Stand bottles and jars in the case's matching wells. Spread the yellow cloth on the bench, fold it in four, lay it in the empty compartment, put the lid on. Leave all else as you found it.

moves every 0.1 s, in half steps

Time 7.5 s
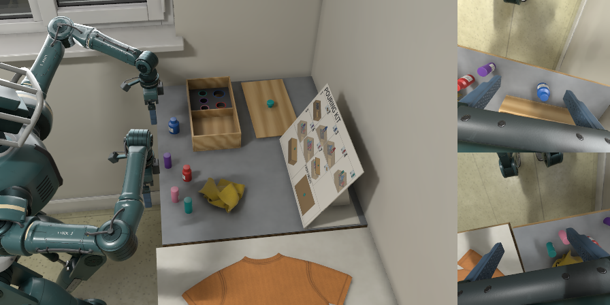C546 R439814510501600500484500599110e432774437 L432819606500600500484500599110e362751628

hold
R500496500 L500496500
R500486500e500486500 L500486500e500486500
R500472500e500472500 L500472500e500470500
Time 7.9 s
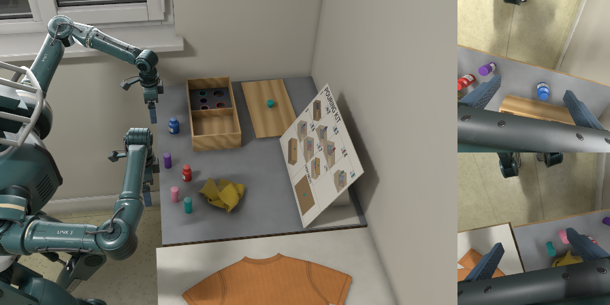C546 R439812510501600500484500599110e432773437 L432817606500600500484500599110e362750628

R500460500e500460500 L500460500e500460500
R500450500e500454500 L500450500e500456500
R500446500e500450500 L500446500e498454500
R500450500e500452500 L500450500e500452500
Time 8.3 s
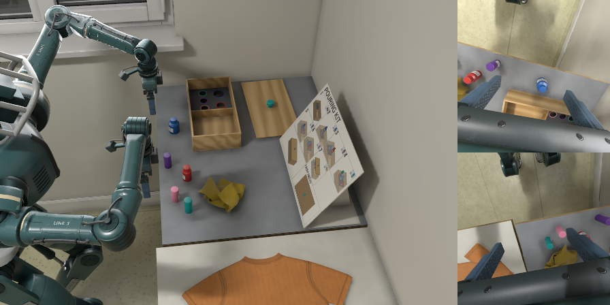C546 R439803510501600500484500599110e432763437 L432808606500600500484500599110e362741628

R500454500e500454500 L500454500e500454500
R500456500e500456500 L500456500e500454500
R500454500e500454500 L500454500e500454500
R500454500e500454500 L500454500e500454500
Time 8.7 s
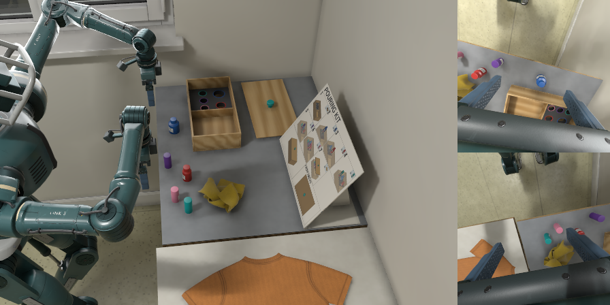C546 R439792510501600500484500599110e432753437 L432797606500600500484500599110e362731628

R500456500e500454500 L500456500e500454500
R500458500e500456500 L500458500e500456500
R500458500e500456500 L500458500e500456500
R500460500e500458500 L500460500e500458500
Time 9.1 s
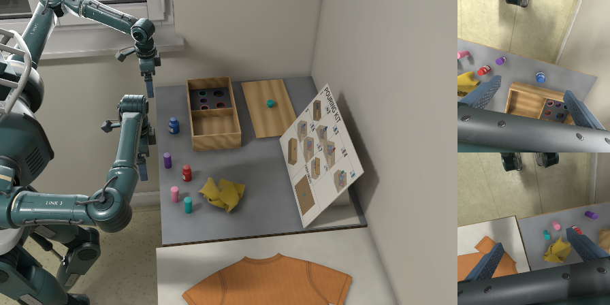C546 R439782510501600500484500599110e432744437 L432788606500600500484500599110e362721628

R500468500e500464498 L500468500e502460502
R500482500e500478498 L500484500e502476502
hold
L500500500
